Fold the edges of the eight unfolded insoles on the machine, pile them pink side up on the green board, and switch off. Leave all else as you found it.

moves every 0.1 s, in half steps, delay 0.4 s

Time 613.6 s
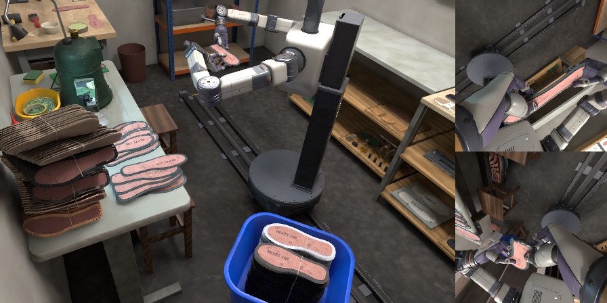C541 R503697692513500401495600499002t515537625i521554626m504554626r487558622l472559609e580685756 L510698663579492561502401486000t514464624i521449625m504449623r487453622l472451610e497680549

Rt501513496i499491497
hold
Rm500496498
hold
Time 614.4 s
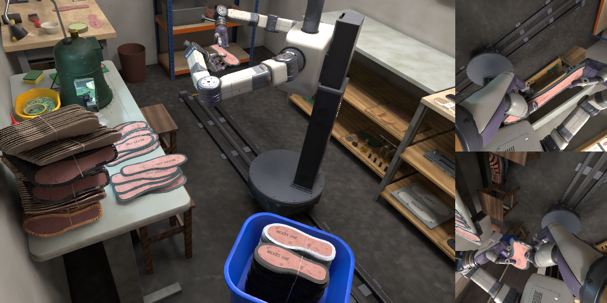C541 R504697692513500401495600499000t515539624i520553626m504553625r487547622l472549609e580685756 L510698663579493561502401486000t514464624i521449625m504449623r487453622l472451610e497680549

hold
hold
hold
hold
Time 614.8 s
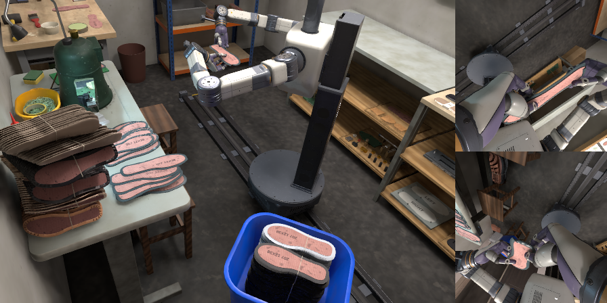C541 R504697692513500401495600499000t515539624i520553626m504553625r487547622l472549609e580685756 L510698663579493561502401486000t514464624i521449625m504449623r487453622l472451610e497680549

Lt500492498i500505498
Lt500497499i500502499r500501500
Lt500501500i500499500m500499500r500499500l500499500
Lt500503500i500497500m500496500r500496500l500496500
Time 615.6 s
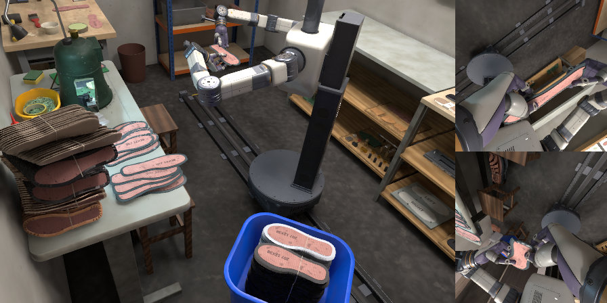C541 R504697692513500401495600499000t515539624i520553626m504553625r487547622l472549609e580685756 L510698663579493561502401486003t514466624i521448625m504449623r487452622l472450610e497680549

Lt501502501m500492501r501491499l501492499
hold
hold
hold
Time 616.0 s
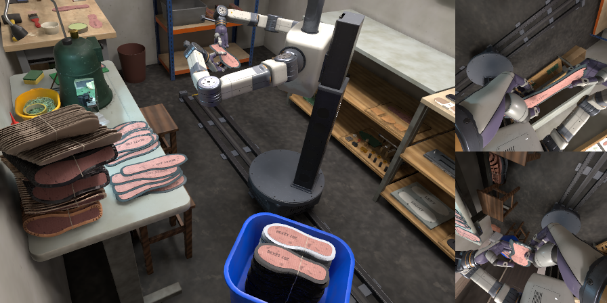C541 R504697692513500401495600499000t515539624i520553626m504553625r487547622l472549609e580685756 L510698663579492561502401485034t514479624i521430625m504432624r486430622l472429610e497680549

hold
hold
L497500497
L479502482
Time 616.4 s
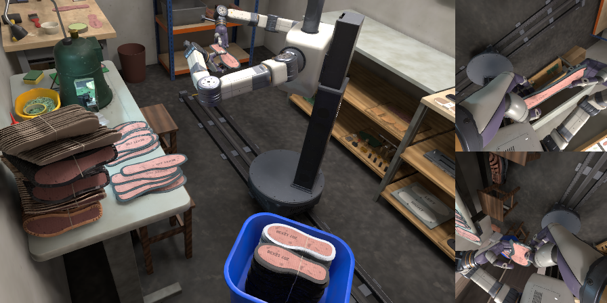C541 R504697692513500401495600499000t515539624i520553626m504553625r487547622l472549609e580685756 L510698663579492561502401485040t515480625i521426625m504426625r487425622l472423609e497680549

L457504466e505492485
L446506454
L449504446
L458504432
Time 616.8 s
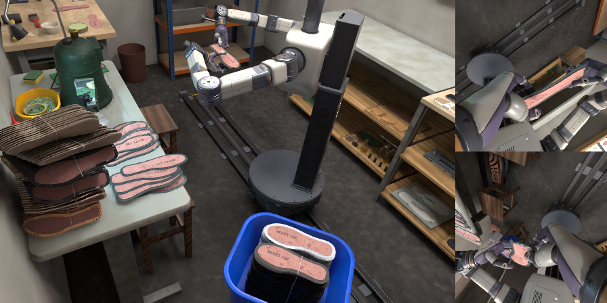C541 R504697692513500401495600499000t515539624i520553626m504553625r487547622l472549609e580685756 L510698662579493561502401486040t515480625i521426625m504426625r487425621l472423609e497680549

L464502420
R501500498 L471500407
L475500400
L479500397e539484444
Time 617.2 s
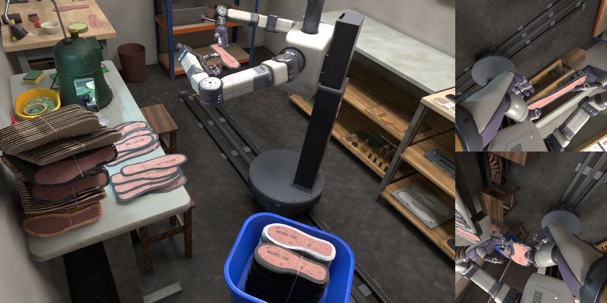C541 R504697692513500401495600499000t515539624i520553626m504553625r487547622l472549609e580685756 L500699653579492561502401485040t515480625i521426625m504426625r487425621l472423609e500679543

L481500402e536482451
L488498437
hold
hold
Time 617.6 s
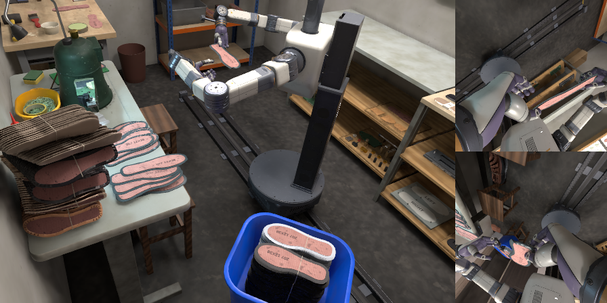C541 R504697692513500401495600499000t515539624i520553626m504553625r487547622l472549609e580685756 L494699636579493561502401486040t515480625i521426625m504426625r487425621l472423609e505678534

hold
L500500500
hold
L501500498
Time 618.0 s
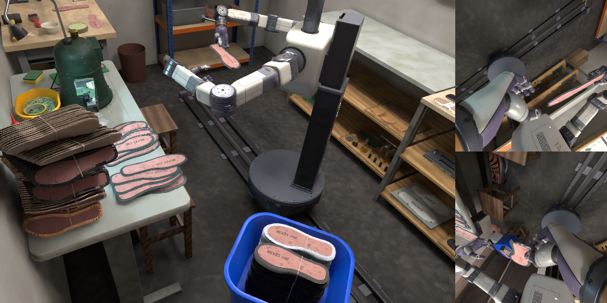C541 R504697692513500401495600499000t515539624i520553626m504553625r487547622l472549609e580685756 L492699623579492561502401485040t515480625i521426625m504426625r487425621l472423609e511676528

L501502498
hold
hold
hold
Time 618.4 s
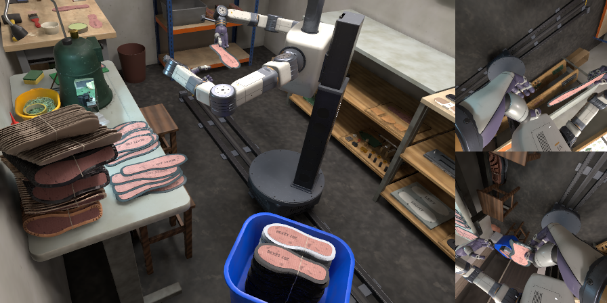C541 R504697692513500401495600499000t515539624i520553626m504553625r487547622l472549609e580685756 L492699623579492561502401485040t515480625i521426625m504426625r487425621l472423609e510676528

hold
B500500501
B500500505
B499501510
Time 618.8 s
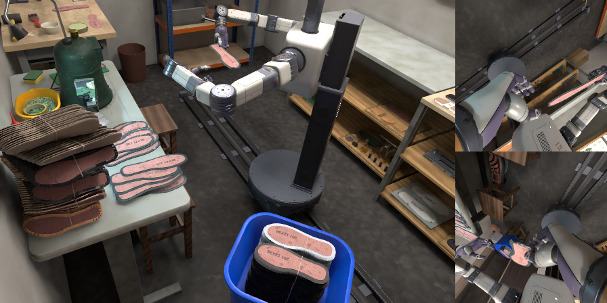C541 R504697692513500401495600499000t515539624i520553626m504553625r487547622l472549609e580685756 L492700623579493561502401485040t515480625i521426625m504426625r487425621l472423609e511676527

B499501516
B498501522
B498501528
B498502533
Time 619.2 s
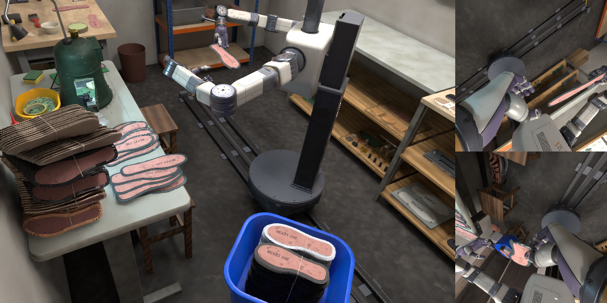C541 R503697691514500401495600499000t515539624i520553626m504553625r487547622l472549609e578685755 L492700622578493562502401486040t515480625i521426625m504426625r487425621l472423609e512676526

B497503539
B496503544
B496504549
Rt501512496m501495498 B496504553
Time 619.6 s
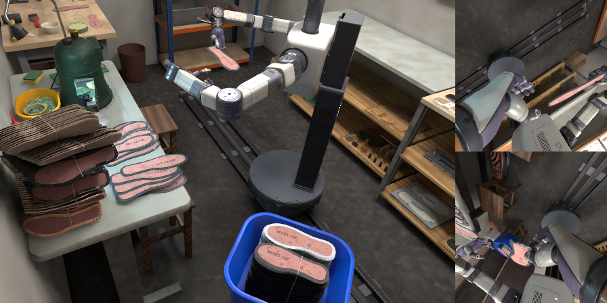C541 R499697682521500402495600499000t515539624i520553626m504553625r487547622l472549609e568685751 L493700612574493567503401486040t515480625i521426625m504426625r487425621l472423609e521676517

B495505558
B495506562
B495507566
B495507570
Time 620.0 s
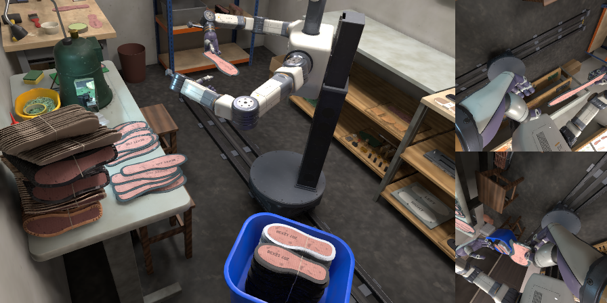C541 R494697667532500405495600498000t515539624i520553626m504553625r487547622l472549609e557685744 L496699597566493575505401486040t515480625i521426625m504426625r487425621l472423609e533676507

B495508573
B495510577
B495511578
B495511581
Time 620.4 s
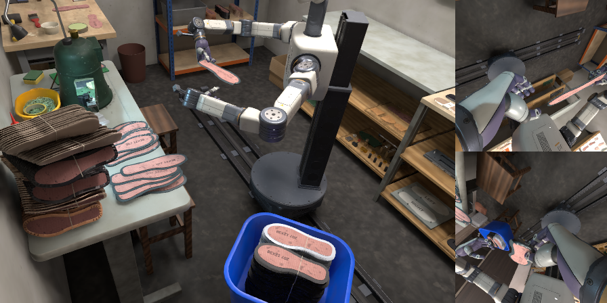C541 R490697641549500413496600498000t514538624i520553626m505553625r487547622l472549609e537685729 L505700573551493586507401487040t515480625i521426625m504426625r487425621l472423609e557676491

B495512583
B496513585
B498513587
B498513588
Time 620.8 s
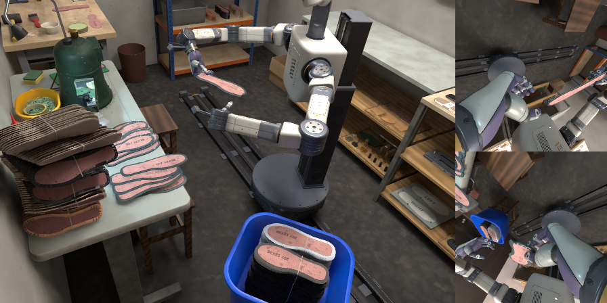C541 R491697604569500428497600497000t514538624i520553626m505553625r487547622l472549609e513685697 L523700541528492596510401489040t515480625i521426625m504426625r487425621l472423609e599676474

B498514587
B500515588
B501514587
B501513586
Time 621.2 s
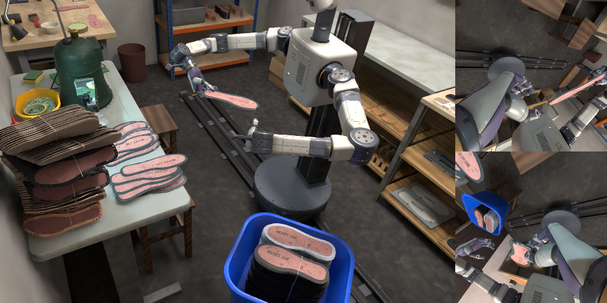C541 R500697572583500445497600496000t514538624i520553626m505553625r487547622l472549609e501685671 L544700517506493600512401492040t515480625i521426625m504426625r487425621l472423609e629676469

B502513586
B503513585
B504512582
B505511579
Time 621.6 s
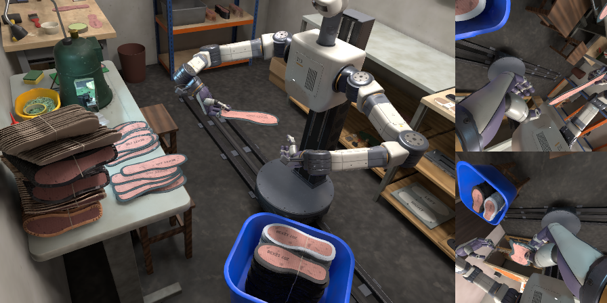C541 R520697532596500471499600496000t514538624i520553626m505553625r487547622l472549609e493685623 L578700493477492597514401496040t515480625i521426625m504426625r487425621l472423609e678676472

B505511578
B505510574
B505508572
B505507567
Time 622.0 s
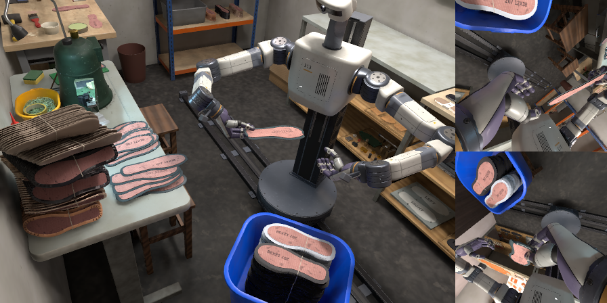C541 R544697504600500496500600495000t514538624i520553626m505553625r487547622l472549609e495685585 L610700480453492588515401499040t515480625i521426625m504426625r487425621l472423609e711676484

B505506564
B505506559
B504505556
B504504551
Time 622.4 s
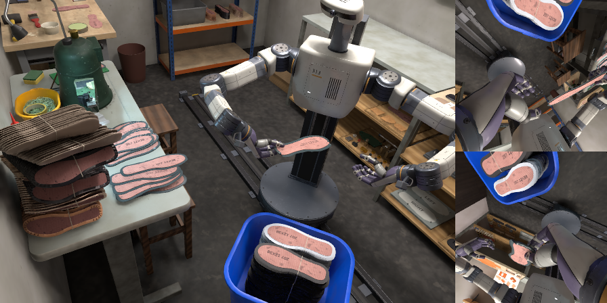C541 R567697486599500515501600495000t514538624i520553626m505553625r487547622l472549609e501685560 L636700475437492578515401502040t515480625i521426625m504426625r487425621l472423609e731676496

B504503545
B503503540
B503503536
B503502530
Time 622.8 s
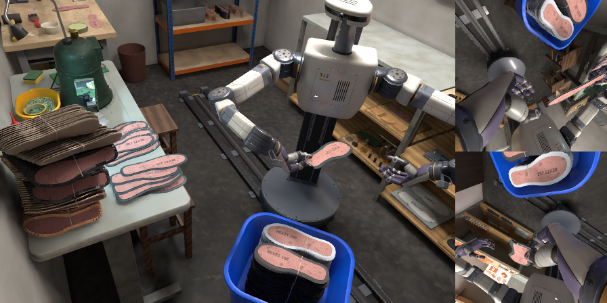C541 R589697473594500533501600496000t514538624i520553626m505553625r487547622l472549609e511685535 L659700476424492565514401505040t515480625i521426625m504426625r487425621l472423609e749676513

B502501524
B501501518
B501501512
B501500506
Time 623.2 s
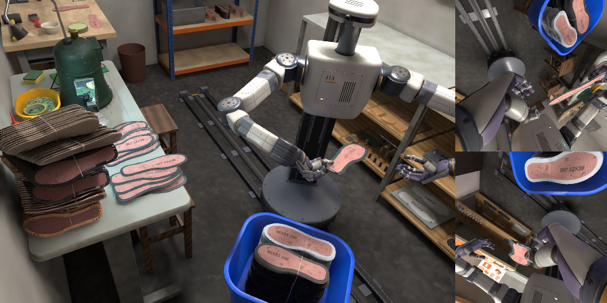C541 R605697468590500544502600496000t514538624i520553626m505553625r487547622l472549609e520685519 L675700479417493555513401506040t515480625i521426625m504426625r487425621l472423609e759676527

hold
R498500499
hold
hold
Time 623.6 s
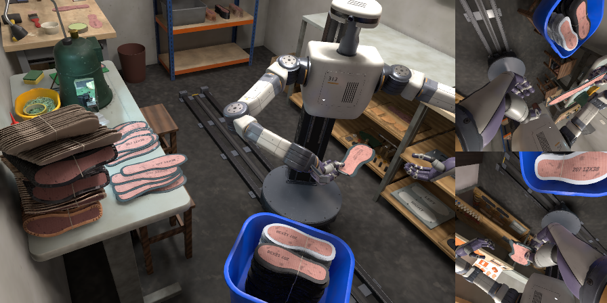C541 R613697466587500549502600496000t514538624i520553626m505553625r487547622l472549609e525685512 L682700481414493551513401507040t515480625i521426625m504426625r487425621l472423609e763676533

hold
hold
hold
hold
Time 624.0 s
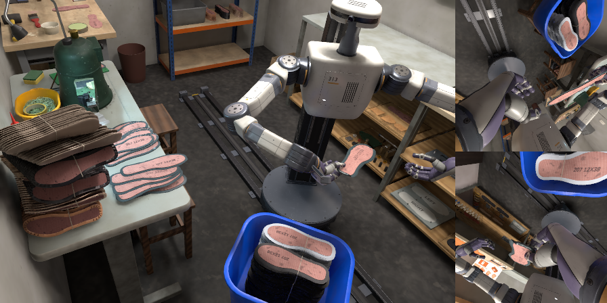C541 R613697465587500549502600496000t514538624i520553626m505553625r487547622l472549609e525685512 L682700481414493550513401507040t515480625i521426625m504426625r487425621l472423609e763676534

hold
R496500501500522500500
R490500503500544500500
R482500502500558500500
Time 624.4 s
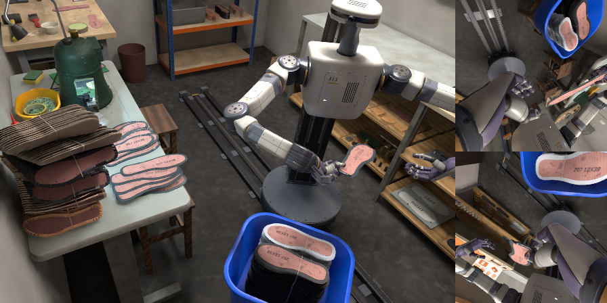C541 R613697465587500549502600496000t514538624i520553626m505553625r487547622l472549609e525685512 L682700480414493550513401507040t515480625i521426625m504426625r487425621l472423609e763676534

R477500500501558498500
R468500495501558498500
R458500492500560500500
R448500492500558500500
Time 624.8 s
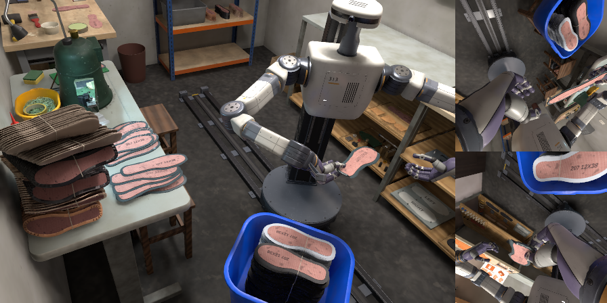C541 R613697465595500532501600495000t514538624i520553626m505553625r487547622l472549609e517686519 L682700480414492550513401507040t515480625i521426625m504426625r487425621l472423609e763676534

R439502493500558500500
R429500492498558499500
R422500494498558499500
R412500497501558498500
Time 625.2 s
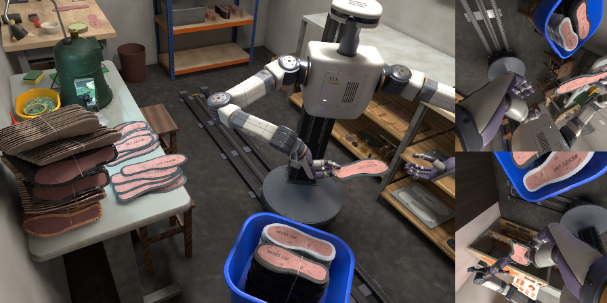C541 R607697462600500497500600495000t514538624i520553626m505553625r487547622l472549609e508685530 L682700480414492550513401507040t515480625i521426625m504426625r487425621l472423609e763676534

R403500498501558498500
R398500501500558500500
R391502504500558500500
R384502510500558500500
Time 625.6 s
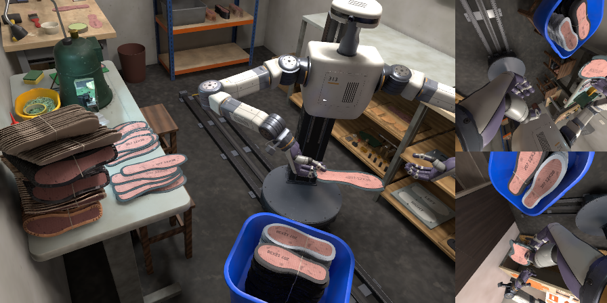C541 R591697459588499453498600495000t514538624i520553626m505553625r487547622l472549609e496679548 L682700480414492550513401507040t515480625i521426625m504426625r487425621l472423609e763676534

R378500515500558500500
R378500521500558500500
R379500526498556499500
R378500529498554499500
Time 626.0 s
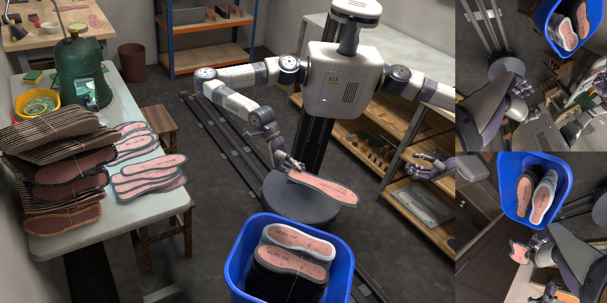C541 R569697459563499423496600496000t514538624i520553626m505553625r487547622l472549609e491674564 L682700480414492550513401507040t515480625i521426625m504426625r487425621l472423609e763676534

R378500534500554500500t502512496m500495497
R378500540500552500500
R379500545500552500500e504480561
R384500548500550500500e507484558
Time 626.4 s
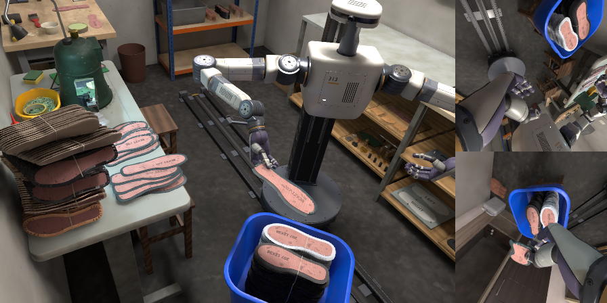C541 R543697462529498404495600497000t514538624i520553626m505553625r487547622l472549609e490668579 L682700480414492550513401507040t515480625i521426625m504426625r487425621l472423609e763676534

R385500551498550499500e510486550
R387502558500550500500e511478553
R388502560500550500500
R390500566500550500500
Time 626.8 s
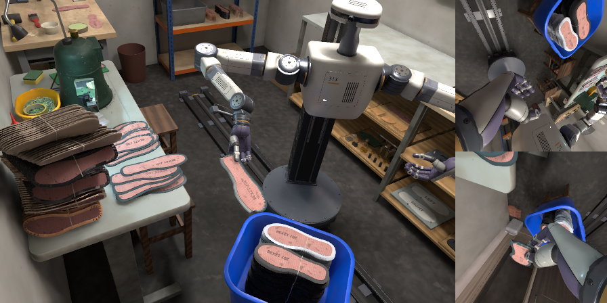C541 R518697470494499400494600499000t515538624i520553626m504553625r487547622l472549609e491663592 L682700481414492550513401507040t515480625i521426625m504426625r487425621l472423609e763676534

R393498569500550500500
R398500573500550500500
R402500576500550500500
R402500580499552502500
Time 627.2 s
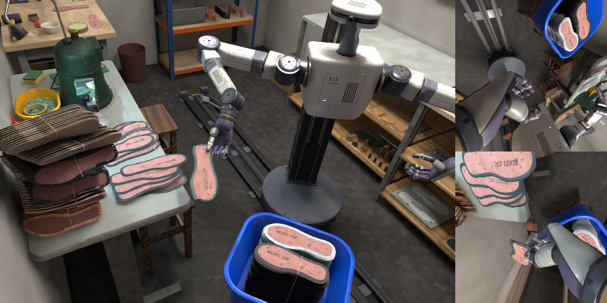C541 R497698480465498406494600501000t515538624i520553626m504553625r487547622l472549609e493660599 L682700481414493550513401507040t515480625i521426625m504426625r487425621l472423609e763677534

R407500584499550502500e510496525
R412502588500552500500i500492497m500496499e509498524
R413500592500554500500e508498520
R418502594500556500500
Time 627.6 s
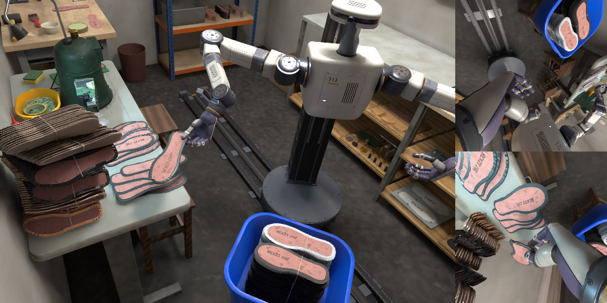C541 R475697496435498424494600503000t515538624i520553626m504553625r487547622l472549609e495656607 L682700481414493550513401507040t515480625i521426625m504426625r487425621l472423609e763676534

R423500598499556502500
R431500601499558502500
R434500593500556500500
R430500567500546500500
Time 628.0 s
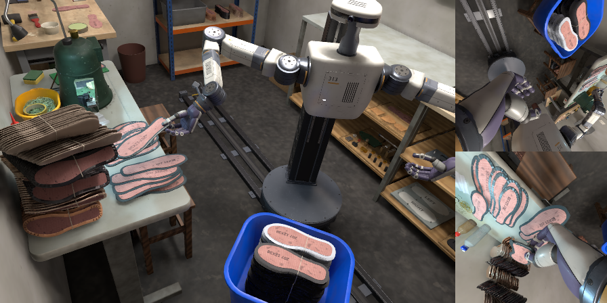C541 R456698514413498451495600504000t515538624i521553626m504553625r487547622l472549609e497655612 L682700481414493550513401507040t515480625i521426625m504426625r487425621l472423609e763676534

R419500533500536500500
R405502488500520500500
R399502461
R430502463
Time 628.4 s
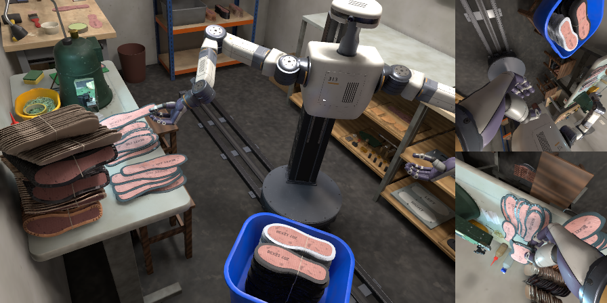C541 R439698537400497492497600506000t515538624i521553626m504553626r487547622l472549609e498654613 L682700481414493550513401507040t515480625i521426625m504426625r487425621l472423609e763676534

R471500481
hold
hold
hold
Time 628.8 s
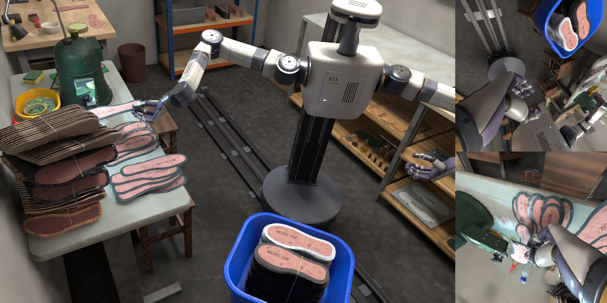C541 R420698536400497505498600506000t515538624i521553626m504553626r487547622l472549609e494658602 L682700480414493550513401507040t515480625i521426625m504426625r487425621l472423609e763676534

hold
hold
hold
hold
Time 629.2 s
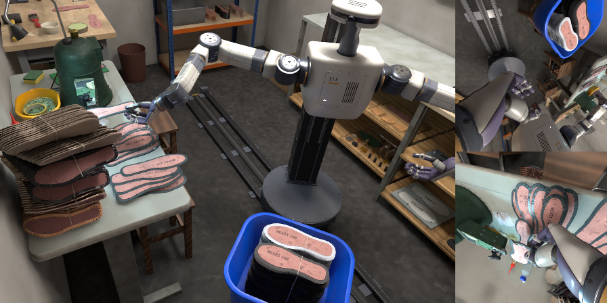C541 R419698535400497504498600506000t515538624i521553626m504553626r487547622l472549609e494658601 L682700481414493550513401507040t515480625i521426625m504426625r487425621l472423609e763676534

hold
hold
R475500498499502504500
R451502494498502506500
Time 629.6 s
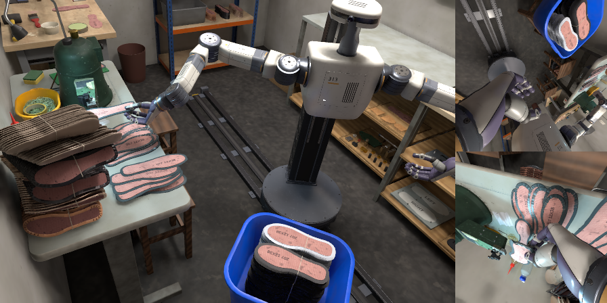C541 R419698534400497504498600506000t515538624i521553626m504553626r487547622l472549609e494658602 L682700481414493550513401507040t515480625i521426625m504426625r487425621l472423609e763676534

R436504490497500508500
R436504490497500508500
R438502491497500509500
R438502491497500509500
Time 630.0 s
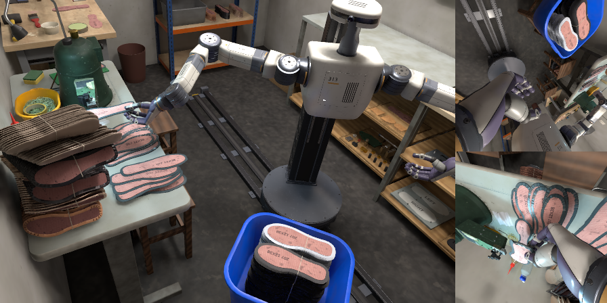C541 R417698534400497504497600506000t515538624i521553626m504553626r487547622l472549609e493659601 L682700481414492550513401507040t515480625i521426625m504426625r487425621l472423609e763676534

R436502490497500508500
R436504488497500508500
R437502487
R439502485i500493497m500495497
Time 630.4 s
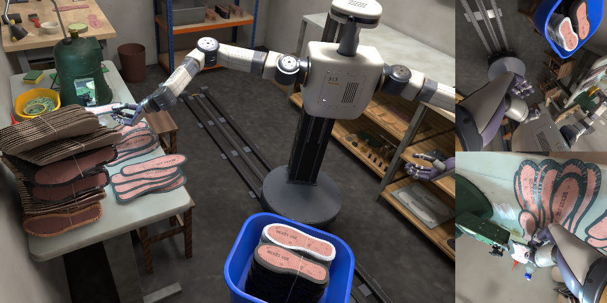C541 R403698532401491505491599504000t515538624i521553626m504553626r487547622l472549609e491662593 L682700481414493550513401507040t515480625i521426625m504426625r487425621l472423609e763676534

R438500485499500502500
R440500483
R450500485
R462500489
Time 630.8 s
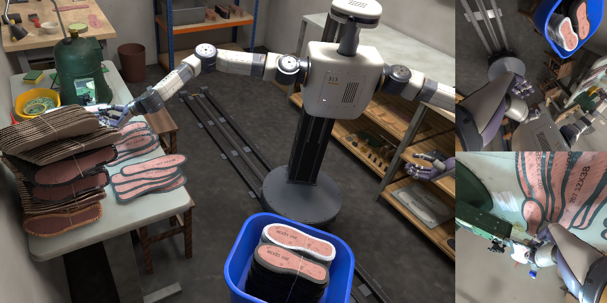C541 R390699530401487506487599503000t515538624i521553626m504553626r487547622l472549609e490666584 L682700481414493550513401507040t515480625i521426625m504426625r487425621l472423609e763676534

R467498491
R470498494
R481502506500496500500
R493502519500492500500
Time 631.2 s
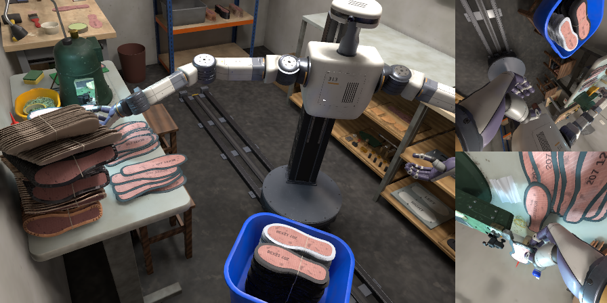C541 R379699527401486506486599503000t515538625i522553625m504553625r487547622l472549609e490671571 L682700480414493550513401507040t515480625i521426625m504426625r487425621l472423609e763676534

R500502523500492500500
R501502515500494500500
R501504504500496500500
R500504506500496500500
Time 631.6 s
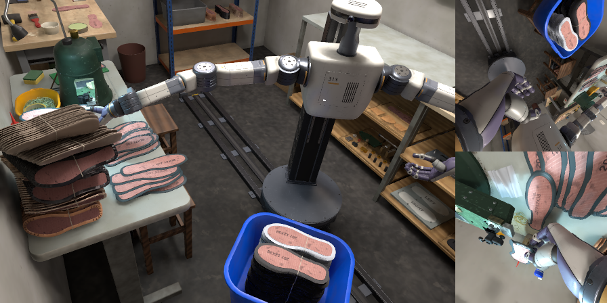C541 R374699526401486505486599502000t515538625i522553625m504553625r487547622l472549609e491673565 L682700480414493550513401507040t515480625i521426625m504426625r487425621l472423609e763676534

R500502511500494500500
R501500515500494500500
R501500515500492500500
R502500513500492500500
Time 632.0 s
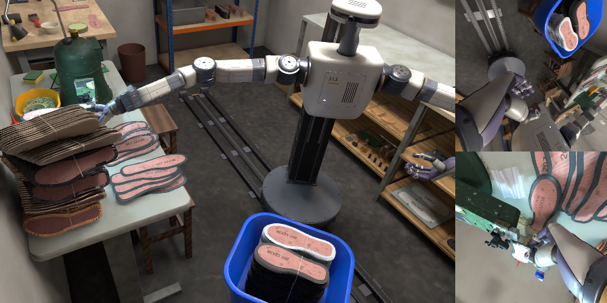C541 R374699530401486501486599502000t515538625i522553625m504553625r487547622l472549609e490671573 L682700480414493550513401507040t515480625i521426625m504426625r487425621l472423609e763676534

R500498513500492500500
R501500515500492500500
R502500513
R505500510
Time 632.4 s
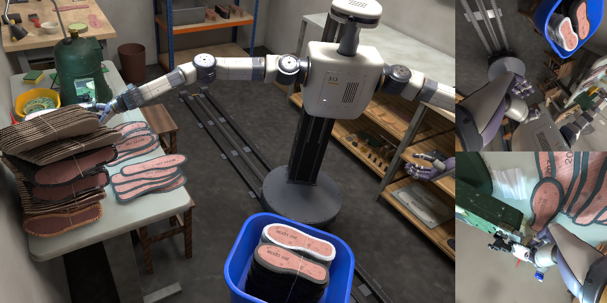C541 R374700532401486497486599501000t515538625i522552625m504553625r487547622l472549609e490670577 L682700481414493550513401507040t515480625i521426625m504426625r487425621l472423609e763676534

R508500503500502500500
R509500499
R511500498500506500500
R511500500500506500500
